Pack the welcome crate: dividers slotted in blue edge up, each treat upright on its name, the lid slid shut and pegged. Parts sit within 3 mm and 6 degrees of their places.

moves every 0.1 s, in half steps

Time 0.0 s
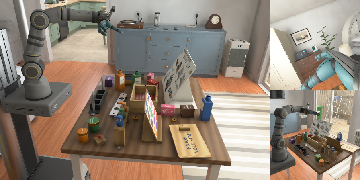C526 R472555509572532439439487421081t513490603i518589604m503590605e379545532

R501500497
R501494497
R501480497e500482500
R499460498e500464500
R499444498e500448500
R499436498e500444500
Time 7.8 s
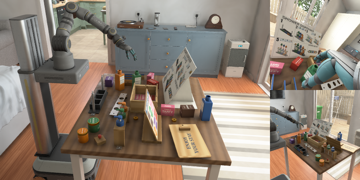C526 R492621617535594505558482421067t513499605i518579606m503579605e389547645

R487498563523560511500t500511500i500490500m500488500
R487500565521564519500t500511500i500489500m500488500
R488500561516562529500t500513500i500489500m500488500
R492504558509556537500t500512500i500489500m500488500
R494526551502552543500t500510500i500489500m500489500
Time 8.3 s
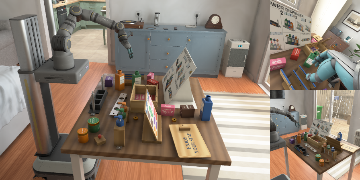C526 R489622630522598503521499402031t513517605i518562606m503561605e395553649

R495554545499546546500t500503500i500494500m500495500
R494588533499536537500t500503500i500495500m500497500
R495608522499524527500t500503499i500496499m500498499
R497614511500514515500t501515496i500489497m500494498
R499608504t500502500i500499500m500499500
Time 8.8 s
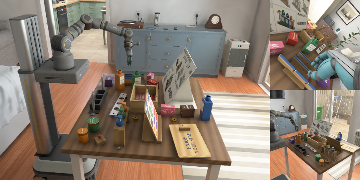C526 R488640636501600500500500400012t513527603i518550604m503553604e411568651

R500592500t501510497i500495498m500497499
R500574498t499495501i500505501m500502501
R500548498m500502501
Rt499494502
Rt500497501
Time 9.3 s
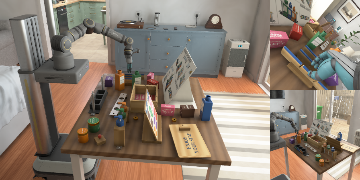C526 R488653636500600500499500400019t512524604i518555605m503555605e414575652

hold
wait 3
R499516496
R500534494
R500550494
R501550496
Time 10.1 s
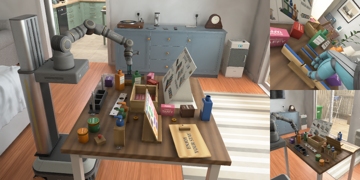C526 R488657636500600500499500400019t513523604i518555605m503555605e415577652

R500536498
R500520498
R500506498
hold
hold
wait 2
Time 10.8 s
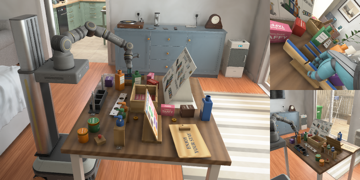C526 R488662636500600500499500400019t513523604i518555605m503555605e415580652

R500498498500500502500t500505500i500496500m500495500
hold
Rt500505500i500496500m500494500
Rt500504500i500496500m500494500
Rt500504500i500496500m500494500
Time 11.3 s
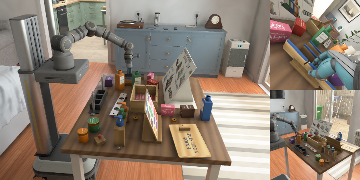C526 R488662636499600500499500400008t513529604i518550605m503549606e416580652

Rt500504500i500495500m500494500
Rt500504500i500495500m500495499
Rt500499500i500495500m500499499
Rt500502499i500497500m500498499
Rt500507498i500498499m500497499
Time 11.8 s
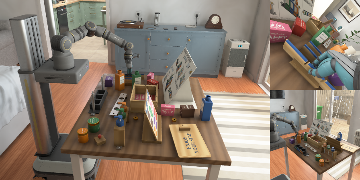C526 R488662636499600500499500400002t513530605i518545606m503545606e416580652

Rt501512496i499496497m500496498
Rm500496498
Ri500495498m501495498
Ri500495498
Rt502509497
